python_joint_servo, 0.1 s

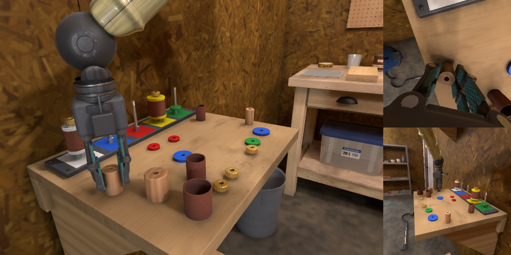R joints 126 14 25 83 -36 -52 84, 865 -153 920, 1 0 -100, -82 -58 -1, 32. Torso joints 602. Base. Camera 631 208 1165, 19 -91 -37, -98 -19 -4
arm.servo_j([2.193, 0.236, 0.440, 1.456, -0.635, -0.912, 1.465])
arm.gripper.move(0.032)
torso.move(0.602)
base.move(0.000, 0.000, 0.000)

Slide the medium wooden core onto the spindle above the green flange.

arm.servo_j([2.216, 0.243, 0.439, 1.460, -0.627, -0.928, 1.456])
arm.gripper.move(0.023)
